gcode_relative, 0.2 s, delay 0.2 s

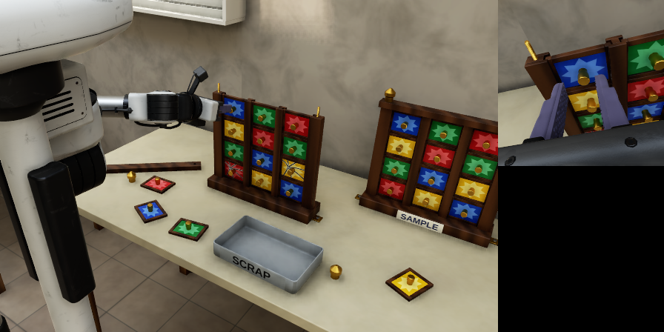R 755 73 285, 96 0 -29, 0 -100 0, 31. Base. Camera -96 -553 697, 74 46 -49, 54 -84 2

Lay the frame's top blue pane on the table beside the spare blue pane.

G91 G1 X13.9 Y-0.4 Z-6.0
